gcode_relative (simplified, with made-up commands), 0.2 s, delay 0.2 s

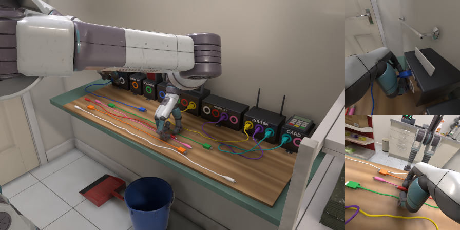R 583 -167 12, -5 -28 -96, -99 12 1, 8, tips 24 38 133, 26 78 135, 9 54 93. L 736 355 54, 48 7 -87, 5 -100 -5, 11, tips 23 -35 133, 27 -76 136, 9 -56 79. Base. Camera -223 -839 730, 66 55 -51, 64 -77 0

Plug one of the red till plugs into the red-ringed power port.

T1 G91 G1 X-0.1 Y-0.1 Z-2.5 A0.0 B0.0 C0.0 S7.9
T2 G91 G1 X-31.3 Y0.0 Z20.4 A-0.6 B3.8 C1.2 S14.5
T2 M100 (thumb) 0.3 -1.5 0.1
T2 M100 (index) -0.1 1.8 1.0
T2 M100 (middle) 0.0 -1.0 3.2
